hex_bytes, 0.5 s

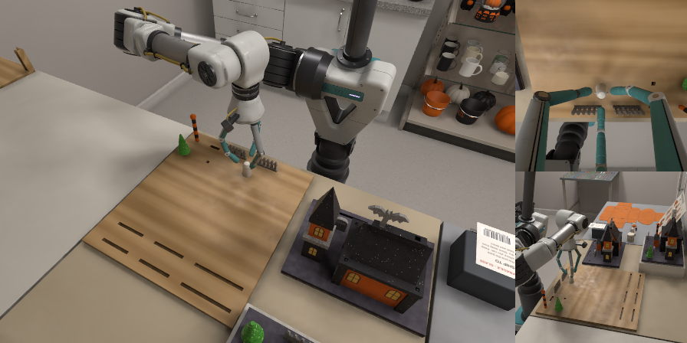R -21 576 575, 0 100 0, -54 0 84, 38, tips 0 -26 199, 22 13 199, -22 13 200. Base. Camera 651, 1 74 68, 100 -1 0

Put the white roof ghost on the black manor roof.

8028059297FC7F27FEDC58008228007D17E67FF8197E77FF800800800
